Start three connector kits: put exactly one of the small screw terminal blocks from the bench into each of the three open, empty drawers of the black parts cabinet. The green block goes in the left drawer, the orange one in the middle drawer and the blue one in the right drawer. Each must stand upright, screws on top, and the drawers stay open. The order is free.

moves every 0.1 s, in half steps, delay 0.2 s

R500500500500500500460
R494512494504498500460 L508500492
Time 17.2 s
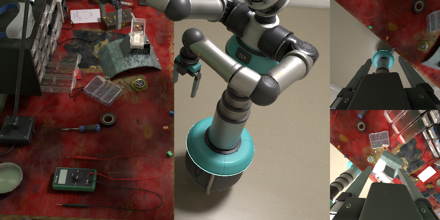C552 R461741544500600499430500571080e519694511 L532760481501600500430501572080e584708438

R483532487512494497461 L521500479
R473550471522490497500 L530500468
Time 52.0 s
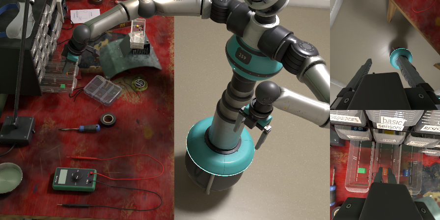C552 R413795524460591499499500600014e494731558 L583760430501600500430501572080e649716423

hold
hold
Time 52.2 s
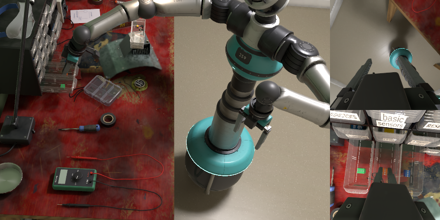C552 R413796524459591499499501600014e495731558 L583760430501600500430501572080e649716423

R500506500502500500510
R500506500502500500507
hold
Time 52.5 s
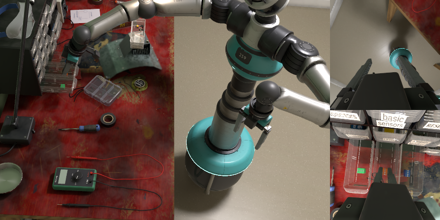C552 R413796524459591500499500600016e495731558 L583760430501600500430501572080e649716423

hold
R504490500
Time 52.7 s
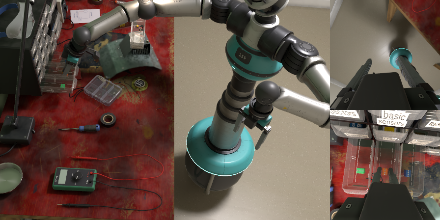C552 R413797524459591500499500600021e495732557 L583760429501600500430501572080e649716423

R508474500
R514452499
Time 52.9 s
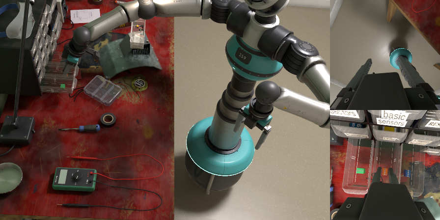C552 R413797524459591500499500600021e495732557 L583760430501600500430501572080e649716423

R522434501
R524430501e502462534 Le498500500
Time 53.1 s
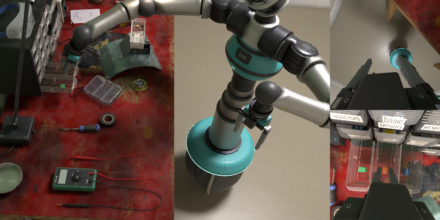C552 R414793524459591500499500600021e494730559 L583760429501600500430501572080e649716423

R520440499500500498500
R512460499
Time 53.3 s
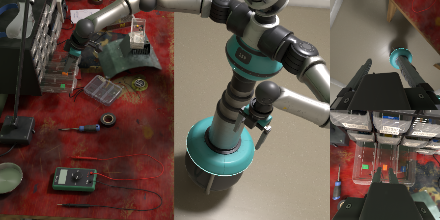C552 R416785524459591500499500600021e495727564 L583760429501600500430501572080e649716423

R506482500
hold
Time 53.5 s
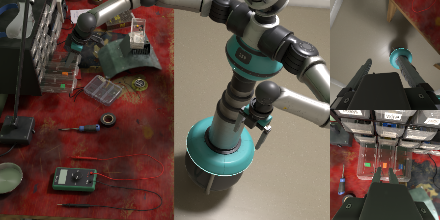C552 R418779524459591500499500600021e495723566 L583760429501600500430501572080e649716423

hold
hold
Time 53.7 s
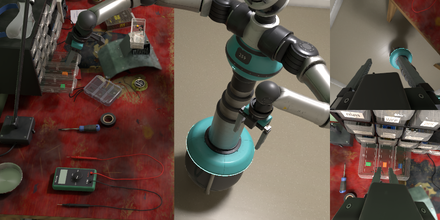C552 R419778524460591500499500600021e495722567 L583760430501600500430501572080e649716423

R524490499498500500540
R548478498498500500540
R566466501500500500540
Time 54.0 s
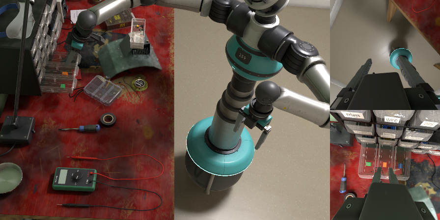C552 R419778524460592500499500600021e495722569 L583760429501600500430501572080e649716423

R572466498500500500540
R560474499500500498540
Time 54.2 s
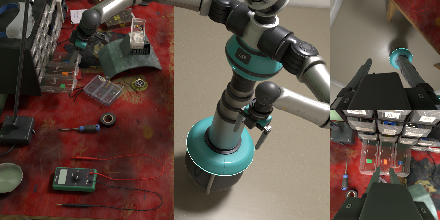C552 R426774524459591499499501600036e497721575 L583760430501600500430501572080e649716423

R540482500
R520492499
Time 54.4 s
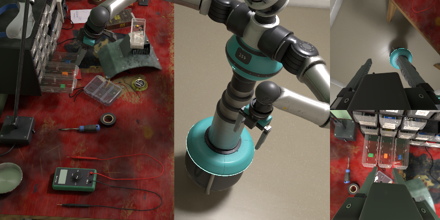C552 R433771524459591499499500600054e498720579 L583760429501600500430501572080e649716423

hold
R502500500
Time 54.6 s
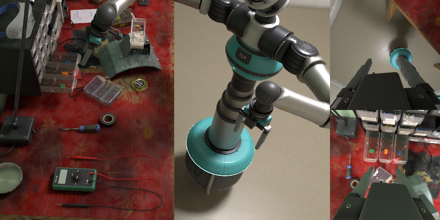C552 R437769524459591499499501600072e498720580 L583760429501600500430501572080e649716423

hold
hold
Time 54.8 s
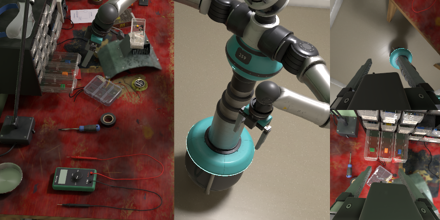C552 R437769524460591499499500600080e498720580 L583760430501600500430501572080e649716423

hold
hold
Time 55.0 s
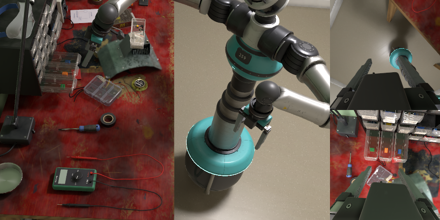C552 R437769524460592499499500600080e498720580 L583760430501600500430501572080e649716423

hold
hold
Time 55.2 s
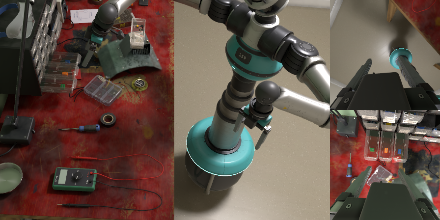C552 R437769524460592499499500600080e498720580 L583760430501600500430501572080e649716423

hold
hold
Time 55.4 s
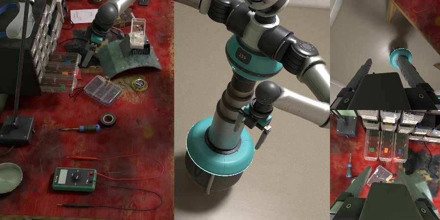C552 R437769524460592499499500600080e498720580 L583760429501600500430501572080e649716423

hold
hold
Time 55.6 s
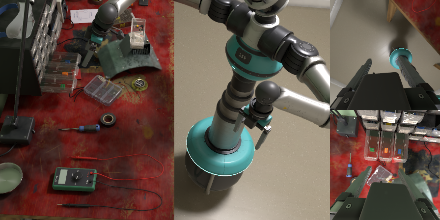C552 R437769524460592499499500600080e498720580 L583760429501600500430501572080e649716423

done
